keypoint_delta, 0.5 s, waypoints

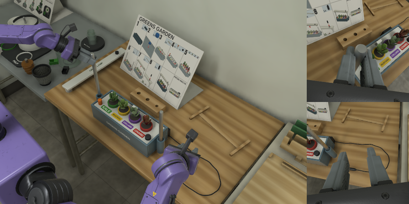R 105 824 565, 32 62 72, 91 0 -40, 32. L -253 842 1026, 80 60 5, 6 0 -100, 15. Base. Camera 1133, 0 73 68, 100 0 0

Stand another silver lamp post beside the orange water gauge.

R500500500 L499521500499501516500501486 B500500500
